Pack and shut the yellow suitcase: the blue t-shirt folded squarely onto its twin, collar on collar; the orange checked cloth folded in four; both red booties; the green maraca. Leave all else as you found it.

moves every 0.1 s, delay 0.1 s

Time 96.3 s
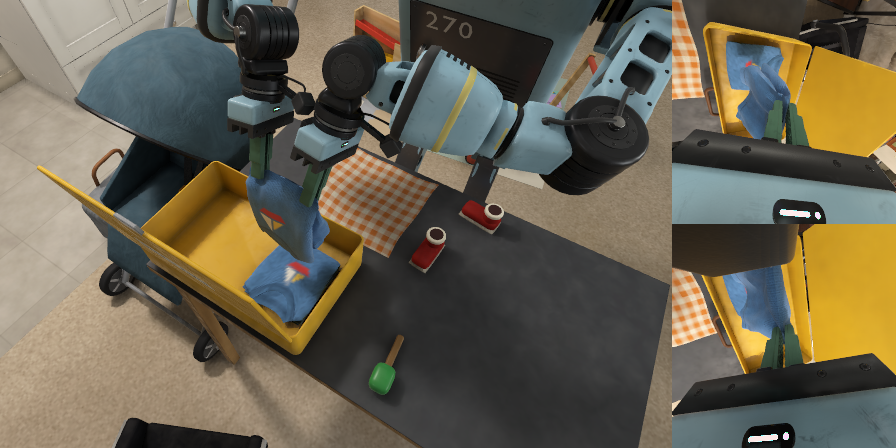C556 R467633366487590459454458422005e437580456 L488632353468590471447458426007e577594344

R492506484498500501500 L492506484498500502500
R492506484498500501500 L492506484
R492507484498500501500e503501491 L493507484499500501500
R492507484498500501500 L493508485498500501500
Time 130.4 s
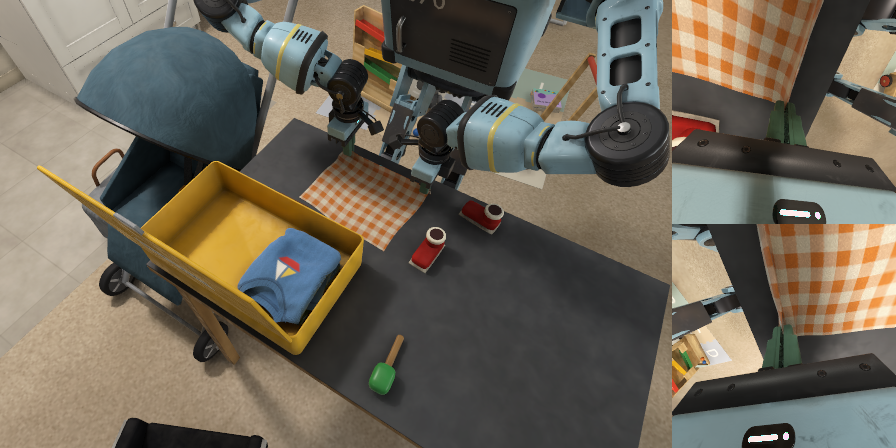C556 R508693439504600506446507416002e441613470 L553693409505600508554490584003e603607358

R492491490503500499500 L493491490504500497500
R492492490504500499500 L492492489504500498500
R493493490504500498500 L492493488504500498500
R492494489503500498500 L491494487504500498500
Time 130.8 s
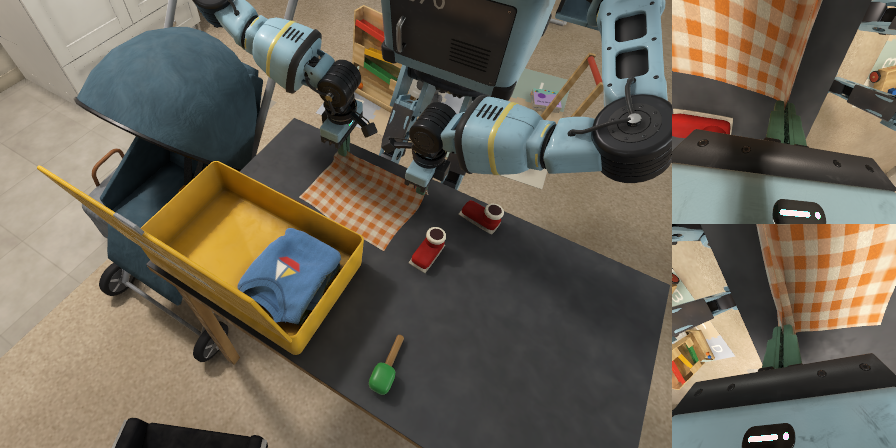C556 R504689435506599511446512416002e440610469 L549689405509599514553483583003e603604357

R491496489503500498500 L491495487504500497500
R491498489503500498500 L491497487504500497500
R491499488503500499500e500494494 L491499487504500498500
R491500488503500499500 L491500487504500498500
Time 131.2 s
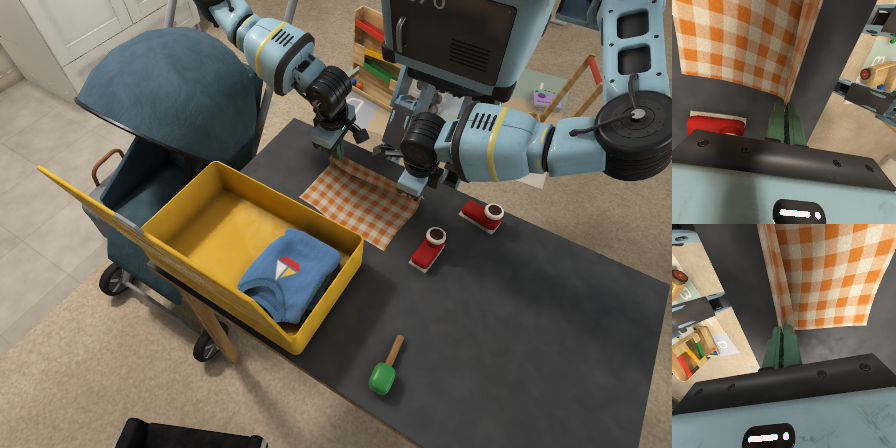C556 R501687430510598515447518417002e440608469 L545686399513597520553476582003e602602357

R491501488503500498500 L491501487503500497500
R491502488503500498500 L491502488503500497500
R491504490503500499500 L492505489504500498500
R492506490503500499500 L493506489504500498500
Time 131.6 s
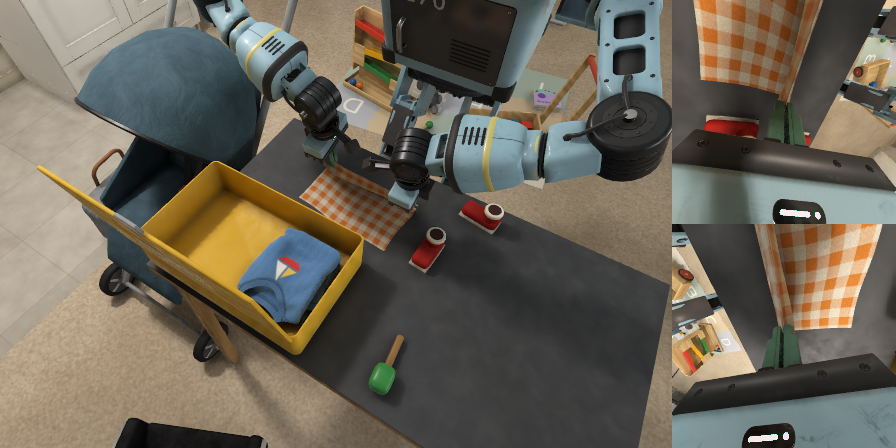C556 R497687425513597519448523418002e440606466 L541687394516595525552470580003e599603357

R493507490503500498500 L493507489504500497500
R493508491503500498500 L493508490504500497500
R493509492503500498500 L494509490503500498500
R494510493503500498500 L495510491503500498500
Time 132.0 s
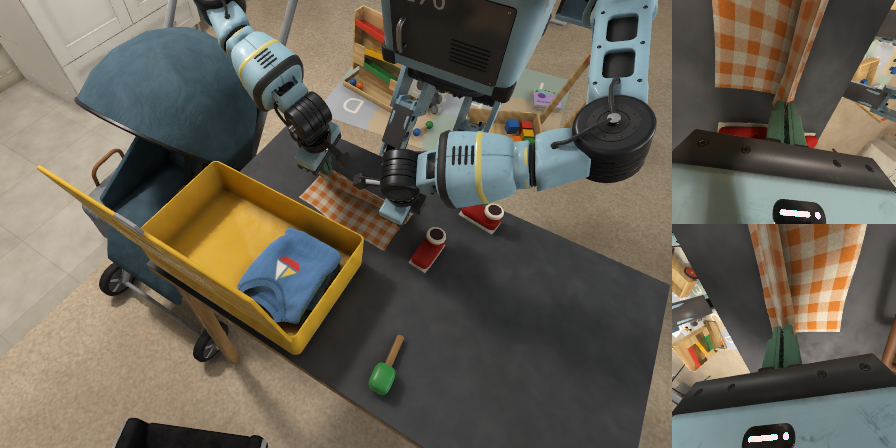C556 R494690420515596523448528419002e442608464 L538690389520593532550463578003e596606359

R495511494503500499500 L495512492504500497495
R496511495503500499500 L496512494504500497500
R496512496503500499500 L497512495503500498500
R497511497503500499500 L497512496503500498500
